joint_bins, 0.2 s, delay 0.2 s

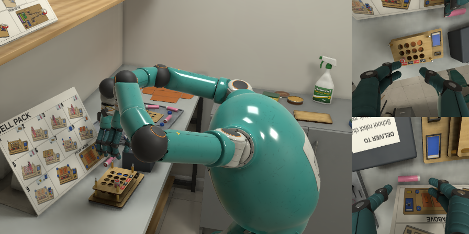R joints 123 28 -73 74 97 -95 -9, 523 64 72, 1 1 -100, 15 99 1, 76, tips 0 -47 146, 12 46 146, -12 46 147. L joints 128 85 -71 119 -67 103 -45, 417 244 167, 3 7 -100, -33 -94 -8, 37, tips 0 28 145, 12 -26 147, -12 -27 147. Torso joints 382. Base. Camera 27 1426 858, 17 -90 -41, -98 -21 6

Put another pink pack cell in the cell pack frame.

128 128 128 128 128 128 128 153 128 128 128 128 128 128 128 128 128 128 128 128 128 128 128 128 76 128 128 128 128 128 128 128 128 128 128 128 128 128
